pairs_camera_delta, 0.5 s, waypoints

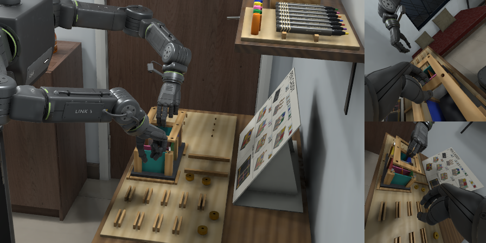R -84 91 1412, -4 90 44, 74 -27 61, 16, tips 13 25 104, 20 54 105, 5 53 105, -8 33 55, -18 33 50. L -58 -1 1642, -8 90 43, 15 -41 90, 17, tips 12 -26 104, 19 -55 105, 5 -55 105, -9 -36 47, -18 -35 43. Base. Camera 868, 4 -90 -44

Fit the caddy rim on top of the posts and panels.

R: position x=+0 y=+0 z=+0 grip=+1 thumb thumb_x=+0 thumb_y=+0 thumb_z=+0 middle middle_x=+0 middle_y=+1 middle_z=+0 ring ring_x=+0 ring_y=+0 ring_z=+0 little little_x=+0 little_y=+0 little_z=+0 | L: position x=-8 y=+9 z=-7 rotation rx=-0.4 ry=+0.3 rz=+0.4 grip=-15 thumb thumb_x=+2 thumb_y=-18 thumb_z=-6 index index_x=-1 index_y=+10 index_z=-3 middle middle_x=+0 middle_y=+9 middle_z=-4 ring ring_x=+0 ring_y=+1 ring_z=+0 little little_x=+1 little_y=+1 little_z=+1 | base forward=+0 left=+0 turn_left=+0.0
